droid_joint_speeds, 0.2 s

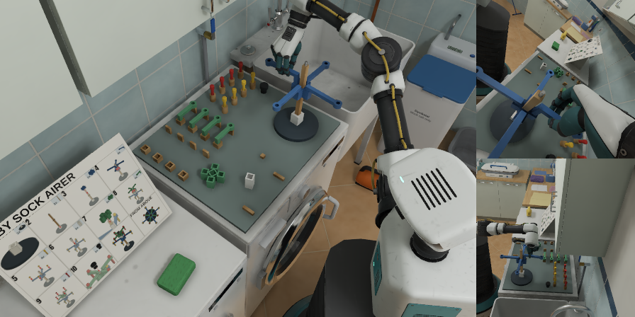R joints -6 119 47 155 -101 -89, 346 -629 1085, -6 -4 -100, 52 85 -7, 10, tips 15 35 124, 24 60 125, 6 60 126, -10 43 56, -22 42 51. Torso joints 232. Base. Camera 353 383 1901, 9 -61 -79, -99 -15 0

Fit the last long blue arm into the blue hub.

[0.74, -0.35, 0.36, -0.42, 0.12, 0.22, 1.00, 0.000, 0.000, 0.000, 0.000, 0.000, 0.000, 0.000, 0.000, 0.000, 0.000, 0.000, 0.000, 0.000, 0.000, 0.000, 0.000, 0.000, 0.000, 0.00]
